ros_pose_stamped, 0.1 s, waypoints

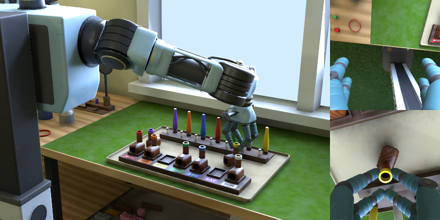R 487 -400 848, 0 0 -100, 31 95 0, 13, tips 19 -14 130, 19 15 130, -19 6 127, -19 -7 127. L 323 181 1087, 0 0 -100, 0 -100 0, 112, tips 19 66 131, 19 -66 131, -19 -66 131, -19 66 131. Base. Camera -828 -816 1439, 84 43 -33, 46 -89 -1
right_pose: {position: {x: 0.4875, y: -0.4000, z: 0.8478}, orientation: {x: -0.157, y: -0.988, z: -0.001, w: 0.001}}
right_gripper: {position: 0.0130}
right_thumb: {thumb_x: 0.0186, thumb_y: -0.0138, thumb_z: 0.1300}
right_index: {index_x: 0.0186, index_y: 0.0154, index_z: 0.1305}
right_middle: {middle_x: -0.0186, middle_y: 0.0063, middle_z: 0.1274}
right_ring: {ring_x: -0.0186, ring_y: -0.0071, ring_z: 0.1274}
left_pose: {position: {x: 0.3232, y: 0.1810, z: 1.0872}, orientation: {x: -1.000, y: 0.000, z: 0.001, w: 0.001}}
left_gripper: {position: 0.1117}
left_thumb: {thumb_x: 0.0186, thumb_y: 0.0661, thumb_z: 0.1310}
left_index: {index_x: 0.0186, index_y: -0.0661, index_z: 0.1311}
left_middle: {middle_x: -0.0186, middle_y: -0.0661, middle_z: 0.1311}
left_ring: {ring_x: -0.0186, ring_y: 0.0661, ring_z: 0.1310}
base: {forward: 0.0000, left: 0.0000, turn_left: 0.000}

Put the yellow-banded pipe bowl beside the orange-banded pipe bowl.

right_pose: {position: {x: 0.4875, y: -0.4001, z: 0.8481}, orientation: {x: -0.157, y: -0.988, z: -0.001, w: 0.000}}
right_gripper: {position: 0.0000}
right_thumb: {thumb_x: 0.0186, thumb_y: -0.0068, thumb_z: 0.1274}
right_index: {index_x: 0.0186, index_y: 0.0040, index_z: 0.1266}
right_middle: {middle_x: -0.0186, middle_y: 0.0034, middle_z: 0.1262}
right_ring: {ring_x: -0.0186, ring_y: -0.0039, ring_z: 0.1261}
left_pose: {position: {x: 0.3230, y: 0.1812, z: 1.0872}, orientation: {x: -1.000, y: 0.000, z: 0.001, w: 0.001}}
base: {forward: 0.0000, left: -0.0007, turn_left: 0.000}
